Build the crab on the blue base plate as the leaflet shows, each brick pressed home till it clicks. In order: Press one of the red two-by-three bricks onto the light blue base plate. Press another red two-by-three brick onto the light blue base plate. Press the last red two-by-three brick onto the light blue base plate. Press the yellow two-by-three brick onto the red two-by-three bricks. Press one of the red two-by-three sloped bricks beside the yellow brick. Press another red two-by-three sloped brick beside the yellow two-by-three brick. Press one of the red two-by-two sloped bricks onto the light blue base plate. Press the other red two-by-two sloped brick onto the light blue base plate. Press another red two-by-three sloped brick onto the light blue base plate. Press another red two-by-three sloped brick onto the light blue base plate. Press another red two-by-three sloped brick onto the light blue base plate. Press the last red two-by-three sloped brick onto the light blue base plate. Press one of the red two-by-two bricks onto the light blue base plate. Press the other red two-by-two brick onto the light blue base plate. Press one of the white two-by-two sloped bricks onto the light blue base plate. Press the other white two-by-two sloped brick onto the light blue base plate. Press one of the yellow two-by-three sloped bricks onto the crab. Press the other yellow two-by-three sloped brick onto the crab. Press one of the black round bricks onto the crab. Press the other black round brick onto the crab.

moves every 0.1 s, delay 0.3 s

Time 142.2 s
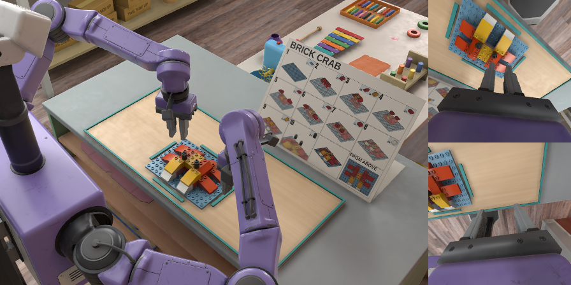C543 R511718431500600500573500431060e513687350 L471718489501600500406501534022e394651520

L456501539
L469501528
L482501517
L491501508
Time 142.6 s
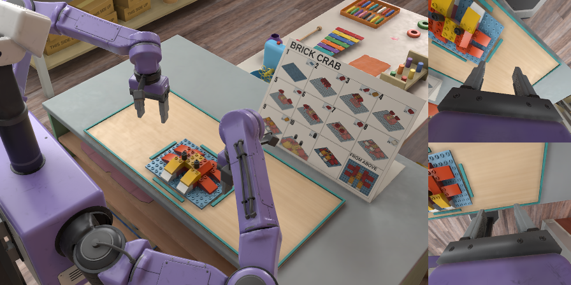C543 R511718431500600500573500431060e513687350 L452718506501600500406501533060e372654529

hold
hold
hold
hold
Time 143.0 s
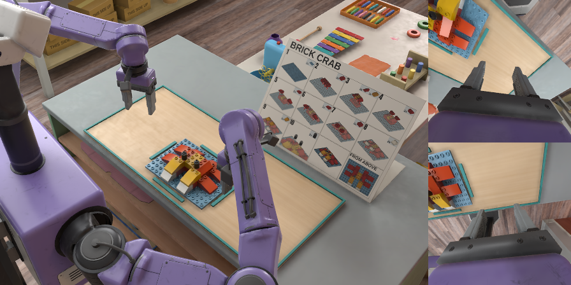C543 R511718431500600500573500431060e513687350 L445718513500600500406500533060e363656531

hold
hold
hold
hold
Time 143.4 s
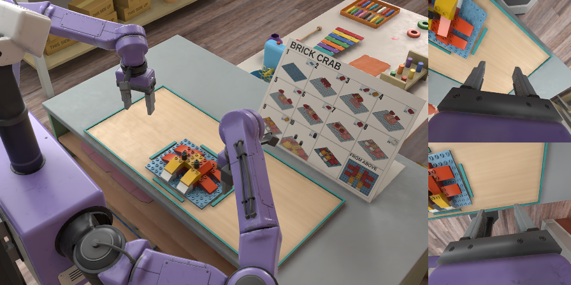C543 R511718431500600500573500431060e513687350 L444718513500600500406500533060e363656531

hold
hold
hold
hold
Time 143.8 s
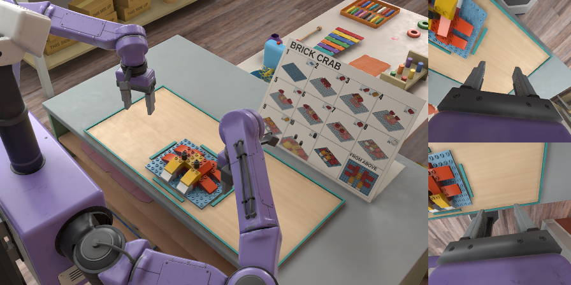C543 R511718431500600500573500431060e513687350 L444718513500600500406500533060e363656531

done
